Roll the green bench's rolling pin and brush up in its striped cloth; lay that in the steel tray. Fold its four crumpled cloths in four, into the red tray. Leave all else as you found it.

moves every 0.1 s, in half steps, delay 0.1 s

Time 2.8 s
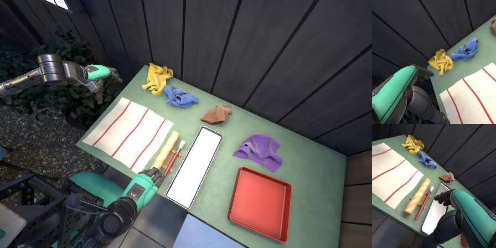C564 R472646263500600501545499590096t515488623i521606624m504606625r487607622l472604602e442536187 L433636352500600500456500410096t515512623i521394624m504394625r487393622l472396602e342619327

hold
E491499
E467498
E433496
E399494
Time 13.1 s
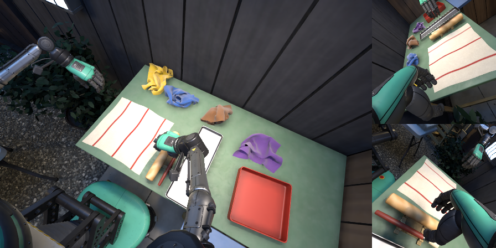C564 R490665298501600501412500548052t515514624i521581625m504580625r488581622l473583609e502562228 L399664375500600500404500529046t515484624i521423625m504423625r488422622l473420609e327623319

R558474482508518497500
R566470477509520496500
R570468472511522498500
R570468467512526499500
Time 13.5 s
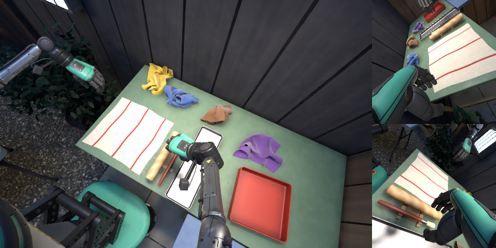C564 R503659294504600507419499559052t515514624i521581625m504580625r488581622l473583609e504560218 L399664375500600500404500529046t515484624i521423625m504423625r488422622l473420609e327623319

R569470463513528501500
R562474460517528503500
R553480461517528508500
R541488465520528511500
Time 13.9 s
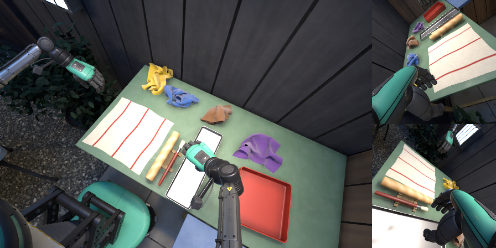C564 R516653287504598517433490573052t515514624i521581625m504580625r488581622l473583609e505561202 L399664375500600500404500529046t515484624i521423625m504423625r488422622l473420609e327623319

R529496471519526514500
R513504477518522516500e499552431
R505512475513514515500e498560441
R496522473505506514500e497558453
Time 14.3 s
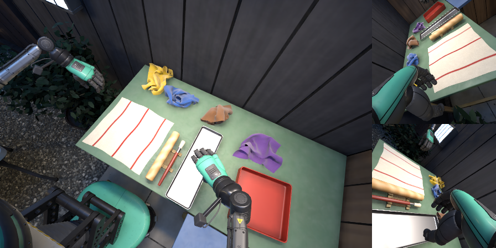C564 R521653282498595530448473581052t515514624i521581625m504580625r488581622l473583609e505570186 L399664375500600500404500529046t515484624i521423625m504423625r488422622l473420609e327623319

R488528475498500511500e499556470
R474532484496496512500e498558475
R463534496496492512500e502562489 L498500501
R455534509495486511500
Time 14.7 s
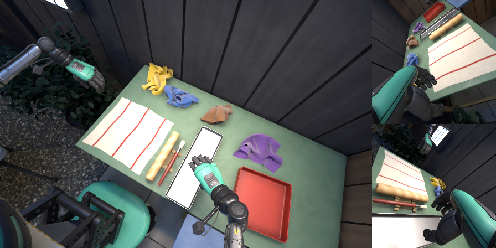C564 R517658278489595530451469581052t515514624i521581625m504580625r488581622l473583609e505582178 L399663375500600500404500529046t515484624i521423625m504423625r488422622l473420609e327623319

R446538517494484509500
R443532527494482509500e505554521
R438526533495478506500e508548536
R433520540494474502500e509544545
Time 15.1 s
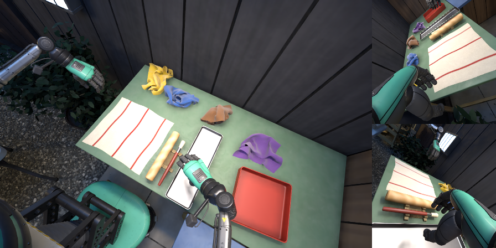C564 R507666281480595524444468577052t515514624i521581625m504580625r488581622l473583609e505595180 L399664375500600500404500529046t515484624i521423625m504423625r488422622l473420609e327623319

R433514543492474498500e508536550
R439514539492476496500e508528550
R447506539493476493500e507520553
R453504537492476488500e505514554
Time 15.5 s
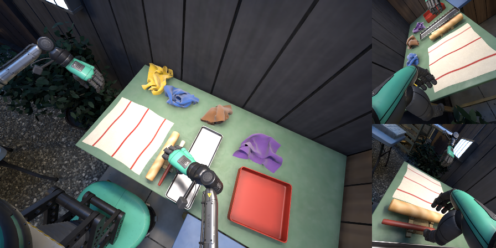C564 R493670289478596515430473566052t515514624i521581625m504580625r488581622l473583609e507603190 L399664375500600500404500529046t515484624i521423625m504423625r488422622l473420609e327623319

R459500535493478486500e505506554
R464500532493480486500e504500553
R470498527493482486500e504496548
R478494525494484485500e502492542
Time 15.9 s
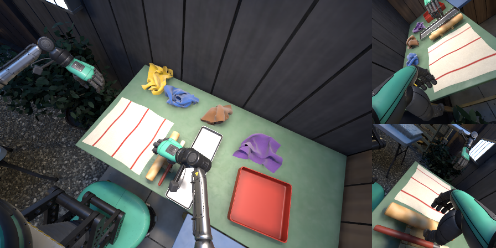C564 R485670296485599506418485555052t515514624i521581625m504580625r488581622l473583609e508605201 L399664375500600500404500529046t515484624i521423625m504423625r488422622l473420609e327623319

R484494518494486485500e501490538
R487494516495488486500e501490533
R493494514497490488500e501490526
R495496511498492489500e500492522
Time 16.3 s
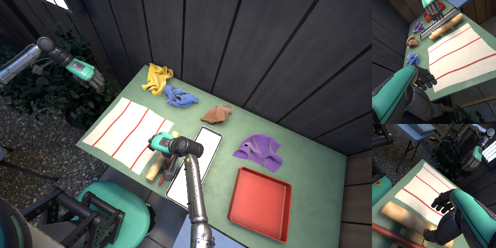C564 R482669300496600501412496548052t515514624i521581625m504580625r488581622l473583609e509603209 L399663375500600500404500529046t515484624i521423625m504423625r488422622l473420609e327623319

R497496507498496494500
R498498504
hold
hold
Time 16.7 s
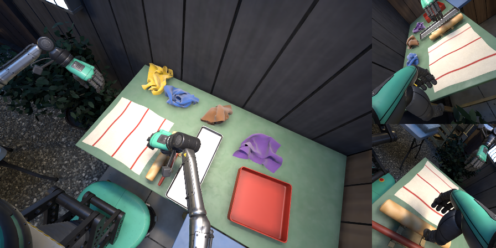C564 R482669301499600500411500545052t515514624i521581625m504580625r488581622l473583609e509602213 L399663375500600500404500529046t515484624i521423625m504423625r488422622l473420609e327623319

hold
R499506498
R499514498
R500524500501500497500
R500532500
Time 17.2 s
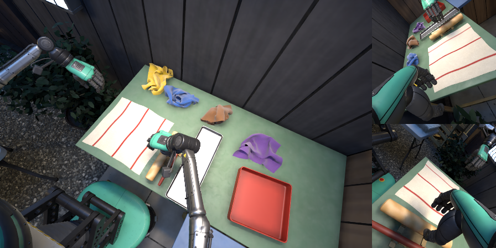C564 R482671301499600500411500545052t515514624i521581625m504580625r488581622l473583609e508602213 L399663375500600500404500529046t515484624i521423625m504423625r488422622l473420609e327623319

R500540500
R500544500
R500542500
R501536497
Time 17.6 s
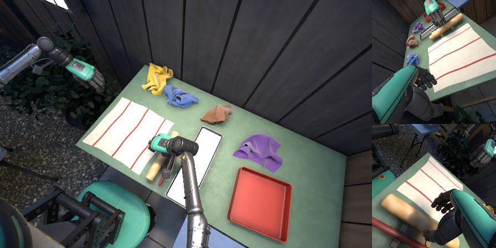C564 R482679301500600500411500545052t515514624i521581625m504580625r488581622l473583609e508605214 L399663375500600500404500529046t515484624i521423625m504423625r488422622l473420609e327623319

R499528498
R500518500
R500510500
hold
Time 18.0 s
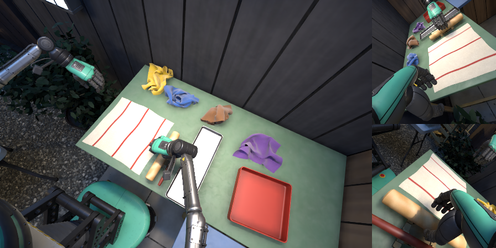C564 R482685301500600500411500545052t515514624i521581625m504580625r488581622l473583609e507607215 L399663375500600500404500529046t515484624i521423625m504423625r488422622l473420609e327623319

hold
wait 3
R500504500500502500500
R502508499
R501512497
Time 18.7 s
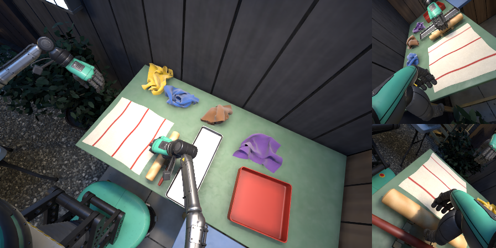C564 R482685301500600500411500546052t515514624i521581625m504580625r488581622l473583609e507608215 L399663375500600500404500529046t515484624i521423625m504423625r488422622l473420609e327623319

R500512500
R500512500
R500512500
R499512498
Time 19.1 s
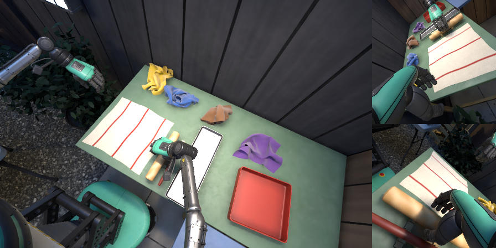C564 R483688301500600500411500546052t515514624i521581625m504580625r488581622l473583609e506609216 L399663375500600500404500529046t515484624i521423625m504423625r488422622l473420609e327623319

R499510498
R500510500
R500510500
R500512500
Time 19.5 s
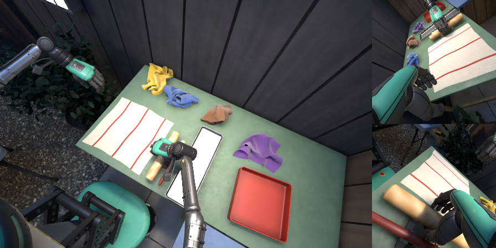C564 R482690301500600500411500546052t515514624i521581625m504580625r488581622l473583609e506610216 L399663375500600500404500529046t515484624i521423625m504423625r488422622l473420609e327623319

R502508499500502500500
R500504500
hold
hold
Rt500501500i500499500m500499500r500499500l500498500
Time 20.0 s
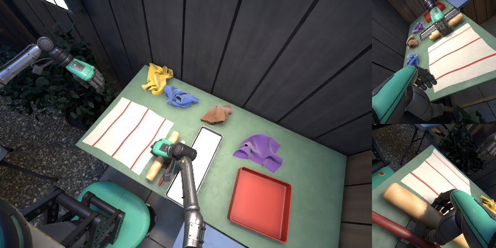C564 R482692301500600500412500547052t515514624i521581625m504580625r488581622l473583609e506610217 L399663375500600500404500529046t515484624i521423625m504423625r488422622l473420609e327623319

Rt500506500i500494500m500494500r500494500l500493500
Rt500512500i500488500m500488500r500488500l500488500
Rt500511500i500488500m500488500r500488500l500487500
Rt500503500i500493500m500496500r500495500l500495500
Rt501503499i500501499m500502499
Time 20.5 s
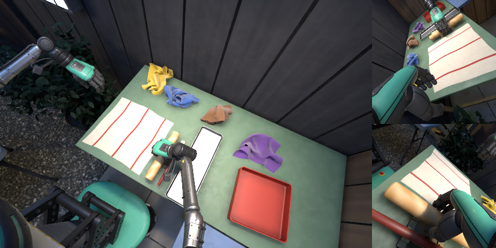C564 R482692301500600500412500547033t515521625i521570626m504570626r487570622l472570609e506610216 L399663375500600500404500529046t515484624i521423625m504423625r488422622l473420609e327623319

Rt501511497i500498498m500501498r500497499
Rt502519495i500494498m500498498
Rt501516496m500497499
Rt500516496i500490498m500494499l500498500
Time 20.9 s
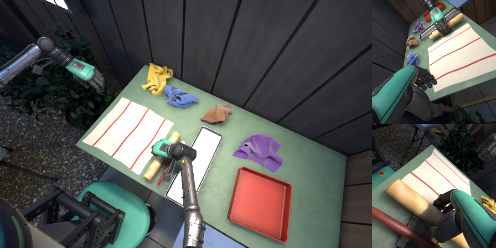C564 R482692301500600500412500547030t516526623i521570625m504571624r487570622l472571609e506610217 L399664375500600500404500529046t515484624i521423625m504423625r488422622l473420609e327623319

Ri499489498m500493499r501495499l500497500
Rt499508499i499491499r501495499l500495500
Rt500508498m500497500r500498500l501498500
Rt500510498i500493499m500498501l501498500
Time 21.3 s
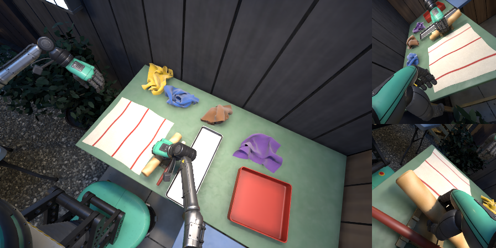C564 R482692301500600500412500547015t516533622i520563624m504564623r488566621l472568609e506610217 L399663375500600500404500529046t515484624i521423625m504423625r488422622l473420609e327623319

Rt500511497i500493498m500497500r500499500l501498500
hold
Rt499509498m500498500
Rt499507498i500495499
Rt499505499i500497500m500500501
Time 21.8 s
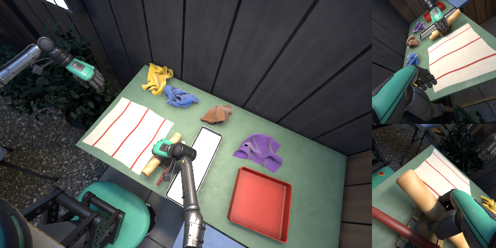C564 R482692301500600500412500547012t516534623i520561624m504561624r488565621l472568609e506610217 L399664375500600500404500529046t515484624i521423625m504423625r488422622l473420609e327623319

Rt498503499i500498500m500501500
R500496500t498501500i500499500
Rt498500500i501500500m500502500l501499500
Rt499499500m500502501
hold
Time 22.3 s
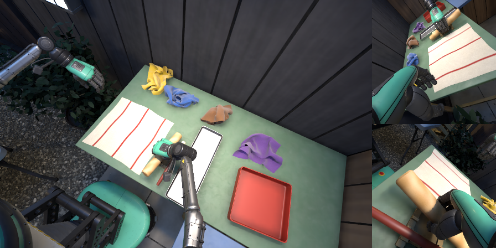C564 R482692301500600500412500547016t515531623i521563625m504562624r488565621l473568609e506610216 L399664375500600500404500529046t515484624i521423625m504423625r488422622l473420609e327623319

Rr500501500
hold
Rt500501500r499500500l499500500
R499498498t500499500i500501500r501500500l500501500
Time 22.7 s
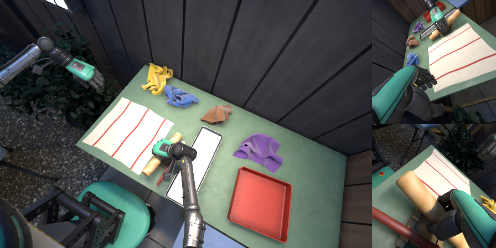C564 R482692301500600500412500547018t514530623i521563625m504563625r488566621l473568609e506610216 L399664375500600500404500529046t515484624i521423625m504423625r488422622l473420609e327623319

Ri500502500m500501500r500501500l500502500
Rt500498500i500502500m500503500r500502500l500503500
Rt500498500i500503500m500503500r500503500l500503500
Rt500497500i500504500m500504500r500504500l500504500
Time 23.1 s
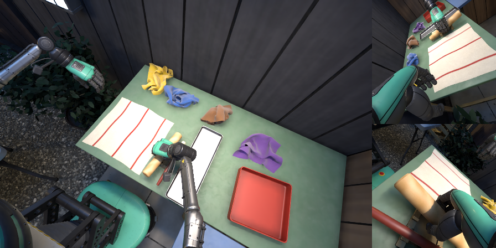C564 R482692301500600500412500547023t514527624i522565625m504565625r488568621l473570609e506610216 L399664375500600500404500529046t515484624i521423625m504423625r488422622l473420609e327623319

hold
Rt500498500i500502500
Rm500500499
Rr500499500
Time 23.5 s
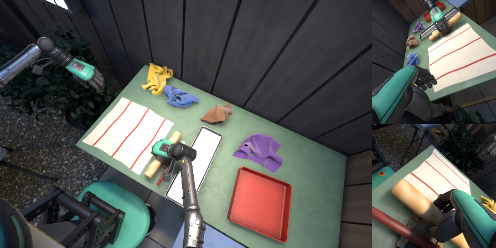C564 R482692301500600500412500547031t514523624i522570625m504569625r488571621l473573609e506610216 L399664375500600500404500529046t515484624i521423625m504423625r488422622l473420609e327623319

Rt500502499i500499500
hold
Rt501503499
Rm500498499
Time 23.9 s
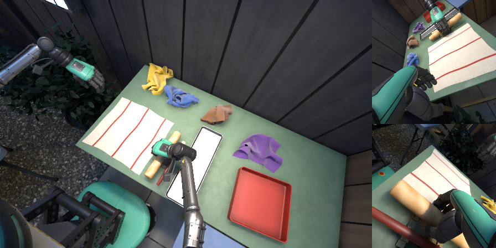C564 R482692301500600500412500547032t514523623i522570625m504570625r488570621l473573609e506610216 L399664375500600500404500529046t515484624i521423625m504423625r488422622l473420609e327623319

Rt501498500i499504500m500504500r500504500l500504500
Rt501492501i499509500m500509500r500508500l500507500
Rt501491501i499510500m500510500
Rt500493500i500505500m500505500
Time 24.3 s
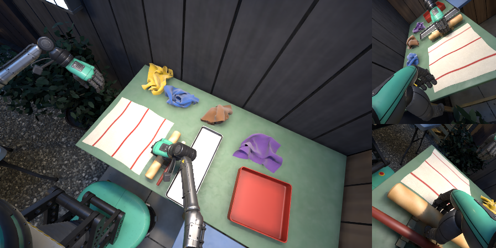C564 R482692301500600500412500547043t515518624i521576625m504576625r488576622l473579610e506610216 L399663375500600500404500529046t515484624i521423625m504423625r488422622l473420609e327623319

Rt500498500
Rt500501500i500499500l500501500
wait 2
R505496504
R510492510500502500500
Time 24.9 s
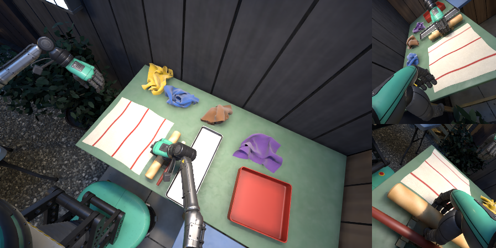C564 R482692301500600500412500547048t515515624i521578625m504579625r488578621l473581609e506610216 L399664375500600500404500529046t515484624i521423625m504423625r488422622l473420609e327623319

R510490515501504502500
R509492513499504503500
R506494508500504500500
R501496502500502500500
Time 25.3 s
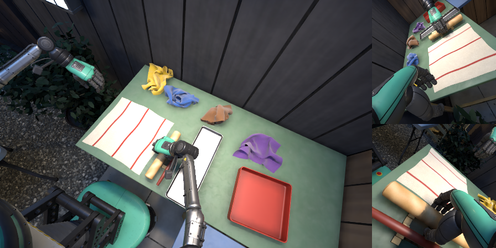C564 R484690303499600500413499549048t515516624i521578625m504579625r488578621l473581609e506610218 L399664375500600500404500529046t515484624i521423625m504423625r488422622l473420609e327623319

hold
hold
Rt500503500i500498500m500498500r500497500l500498500
Rt500508500i500492500m500493500r500492500l500493500
Rt500511500i500488500m500489501r500488500l500489500
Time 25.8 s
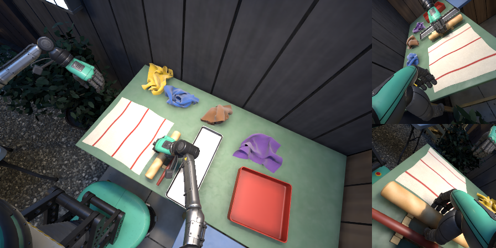C564 R485690304499600500413499549047t515516624i521578625m504578625r488578621l473580609e506610218 L399663375500600500404500529046t515484624i521423625m504423625r488422622l473420609e327623319

Rt499506500i500493500m500493501r500496500l500494500
Rt500503499i500501500m500503500l500499500
Rt501512497i500498499m500503499r500501500
Rt501519495i500494498m500500498r500499500
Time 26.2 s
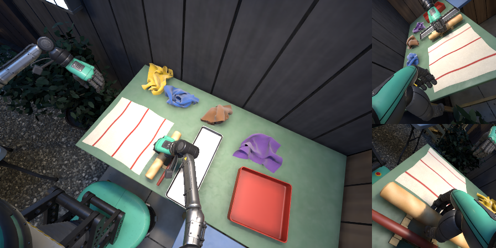C564 R484690304499600500413499549037t515520625i521572626m504572626r488571622l472572610e506610218 L398663375500600500404500529046t515484624i521423625m504423625r488422622l473420609e327623319

Rt501517496i500492498r500497499
Rt501518496i500487497m500494499r500496499l500497500
hold
Ri500488498
hold
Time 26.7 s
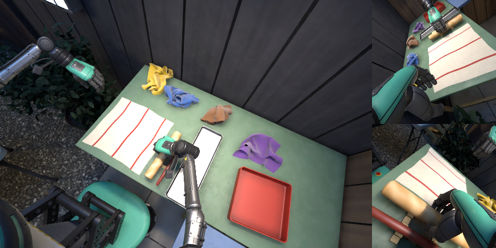C564 R485690304499600500413499549034t516523624i521573625m504573625r488572622l472570610e506610218 L399663375500600500404500529046t515484624i521423625m504423625r488422622l473420609e327623319

hold
R500492500
R500484500
R498474501
R497466502
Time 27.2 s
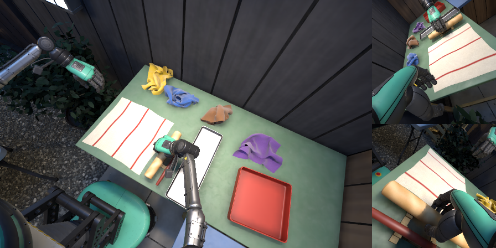C564 R484688304499600500413499549034t516523624i521573625m504573625r488572622l472570610e506610217 L399664375500600500404500529046t515484624i521423625m504423625r488422622l473420609e327623319

R493460504
R485460510
R464462525
R441466538
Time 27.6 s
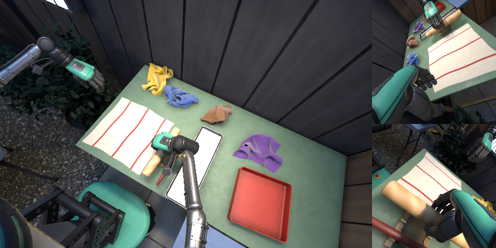C564 R482680305500600500413500549034t516523624i521573625m504573625r488572622l472570610e507607217 L399663375500600500404500529046t515484624i521423625m504423625r488422622l473420609e327623319

R429474546
R426486548e487498552
R426494551t499518495m501496499r500496499
R423498554
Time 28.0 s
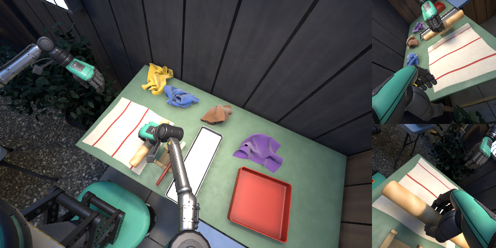C564 R468676315500600500413500549034t516523624i521573625m504573625r488572622l472570610e505607225 L399664375500600500404500529046t515484624i521423625m504423625r488422622l473420609e327623319

R417502556
R416504557
R419506555
R425508553
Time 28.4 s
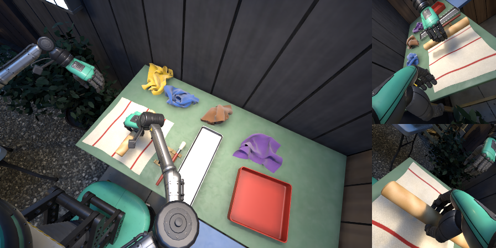C564 R451677327499600499413500549034t516523624i521572625m504573625r487572622l472570610e499609239 L399664375500600500404500529046t515484624i521423625m504423625r488422622l473420609e327623319

R434510545
R444512538
R454520529
R464528522
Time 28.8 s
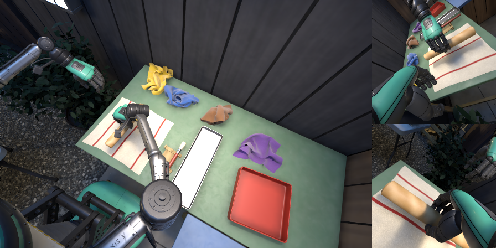C564 R438680336500600499413500549034t516523624i521572625m504573625r487572622l472570610e490611250 L399664375500600500404500529046t515484624i521423625m504423625r488422622l473420609e327623319

R474534515502500499500
R479536512
R486530507
R493520504
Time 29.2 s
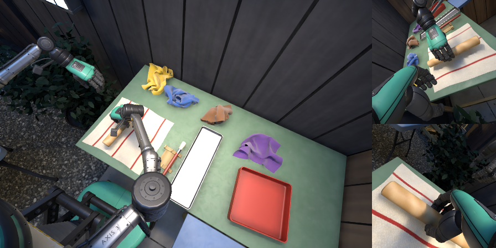C564 R433688340500600500413500549034t516523624i521572625m504573625r487572622l472570610e484615255 L399664375500600500404500529046t515484624i521423625m504423625r488422622l473420609e327623319

R498510501
hold
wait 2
R500500500
R500504500
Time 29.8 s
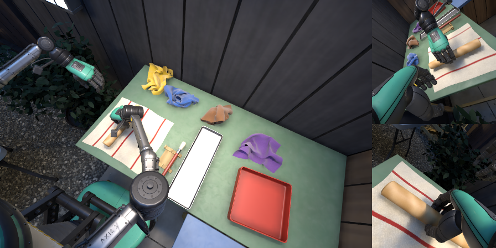C564 R432690340500600500413500549034t516523624i521572625m504573625r487572622l472570610e482616256 L399664375500600500404500529046t515484624i521423625m504423625r488422622l473420609e327623319

R500506500
R500508500
R499508498
R499508498
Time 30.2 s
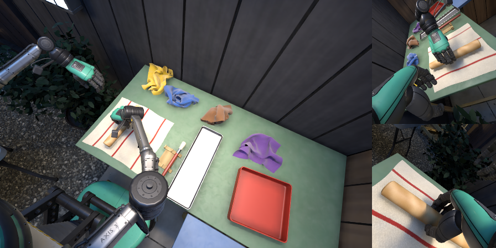C564 R433691340500600500413500549034t516523624i521572625m504573625r487572622l472570610e482617256 L399664375500600500404500529046t515484624i521423625m504423625r488422622l473420609e327623319

R500508500
R500510500
R500498500
R502496499
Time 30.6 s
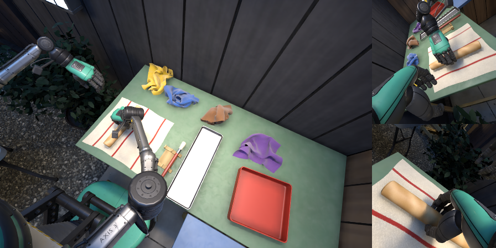C564 R432693340500600500413500549034t515523624i521572625m504572625r487571622l472570610e481618256 L399663375500600500404500529046t515484624i521423625m504423625r488422622l473420609e327623319

hold
hold
hold
hold
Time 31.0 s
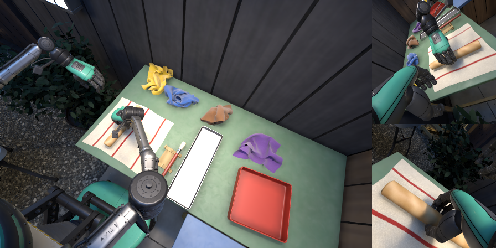C564 R432693340500600500413500549034t515523624i521572625m504572625r487571622l472570610e481617256 L399664375500600500404500529046t515484624i521423625m504423625r488422622l473420609e327623319

Rt501510498i499494499m500498500r501498500
Rt500501500i500499500m500499500r500499500
Rt500499500i500501500m500501500r500501500l500501500
Rt500499500i500502500m500502500r500502500l500502500
